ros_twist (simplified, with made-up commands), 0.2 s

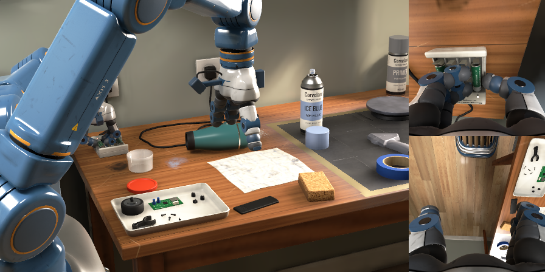R 447 19 295, 0 0 -100, 0 100 0, 115, tips 0 -72 116, 15 70 117, -15 70 117. L 325 750 35, 8 2 -100, -100 -2 -8, 15, tips 0 19 108, 15 -18 109, -16 -18 109. Camera 5 -1050 712, 31 88 -35, 94 -34 -3

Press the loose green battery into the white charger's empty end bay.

right_twist: {linear: {x: 0.000, y: 0.000, z: 0.000}, angular: {x: 0.00, y: 0.00, z: 0.00}}
right_gripper: {position: 0.115}
right_thumb: {thumb_x: 0.000, thumb_y: 0.000, thumb_z: 0.000}
right_index: {index_x: 0.000, index_y: 0.000, index_z: 0.000}
right_middle: {middle_x: 0.000, middle_y: 0.000, middle_z: 0.000}
left_twist: {linear: {x: 0.000, y: 0.001, z: -0.003}, angular: {x: 0.00, y: 0.00, z: 0.00}}
left_gripper: {position: 0.015}
left_thumb: {thumb_x: 0.000, thumb_y: 0.000, thumb_z: 0.000}
left_index: {index_x: 0.000, index_y: 0.000, index_z: 0.000}
left_middle: {middle_x: 0.000, middle_y: 0.000, middle_z: 0.000}
